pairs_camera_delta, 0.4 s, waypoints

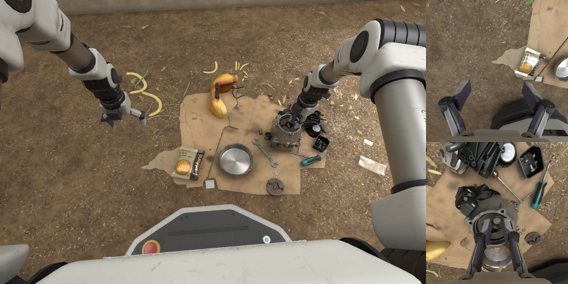R 335 -82 905, 0 49 87, 47 77 -43, 23. L -288 -59 755, 0 49 87, 100 -7 4, 96. Camera 900, 0 -49 -87

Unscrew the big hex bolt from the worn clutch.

R: position x=-2 y=-4 z=+3 rotation rx=-0.2 ry=+23.4 rz=+41.5 grip=+6 | L: position x=+0 y=+0 z=+0 rotation rx=+0.1 ry=+0.0 rz=+0.0
